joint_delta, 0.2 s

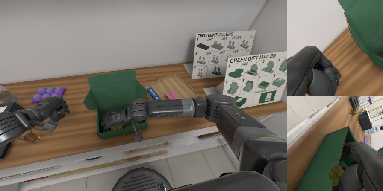R joints 58 26 -85 110 44 -47 -12, 386 65 820, 37 7 -93, -5 100 5, 66, tips 15 6 124, 24 86 125, 7 87 126, -10 41 64, -22 39 59. L joints 45 78 -57 135 34 -50 56, 421 252 940, 25 -7 -97, -93 25 -26, 0, tips 21 -44 80, 18 -48 124, 6 -44 74, -10 -40 66, -22 -39 60. Torso joints 298. Base. Head -12 48. Camera 86 -14 1384, 63 -14 -77, -21 -98 1

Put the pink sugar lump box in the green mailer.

R510501505510509489504499t500500500i500500500m500501500r500500502l500500500 Lt500500500i499499500m500500500r500500500l500500500 B500500500
